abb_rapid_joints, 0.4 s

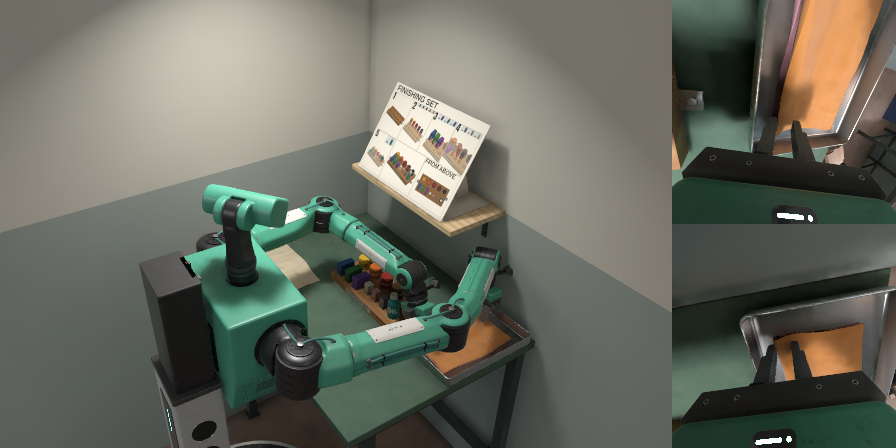R joints 85 8 -91 44 -95 87 -146, 783 -102 26, 0 -6 -100, 4 -100 6, 22. L joints 86 14 -96 93 89 -61 80, 560 -107 35, 2 -39 -92, 4 -92 39, 22. Torso joints 541. Base. Camera -355 -1157 1321, 42 73 -54, 86 -51 -1
T_ROB_R: MoveAbsJ [85.2,8.5,-90.9,44.3,-95.2,87.3,-145.9], vmax, fine, tool0;
T_ROB_R: g_MoveTo 21.8;
T_ROB_L: MoveAbsJ [86.2,14.4,-95.9,93.1,89.0,-60.7,80.4], vmax, fine, tool0;
T_ROB_L: g_MoveTo 21.7;
Set_torso [541.2];
Set_base [0.0,0.0,0.0];

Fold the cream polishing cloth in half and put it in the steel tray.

T_ROB_R: MoveAbsJ [87.9,9.7,-90.1,46.8,-94.1,90.1,-145.0], vmax, fine, tool0;
T_ROB_R: g_MoveTo 24.8;
T_ROB_L: MoveAbsJ [89.9,15.0,-94.3,94.4,92.4,-63.4,80.4], vmax, fine, tool0;
T_ROB_L: g_MoveTo 24.7;
Set_base [-0.2,-0.1,0.0];
